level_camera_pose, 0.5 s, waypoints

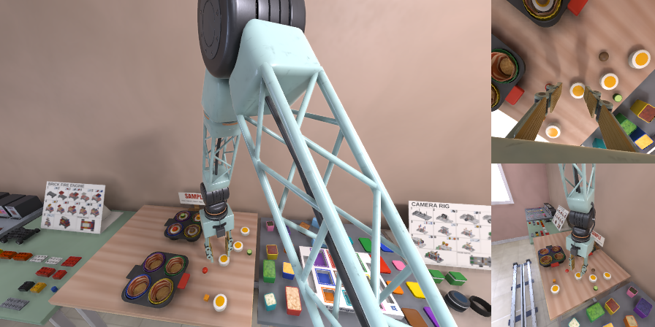R -117 686 489, -1 100 0, 92 1 40, 61. Base. Camera 1597, 0 44 90, 100 0 0
R471672372499600500592501540061 B500500500

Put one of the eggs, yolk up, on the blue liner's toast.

R475672373500600500592500540061
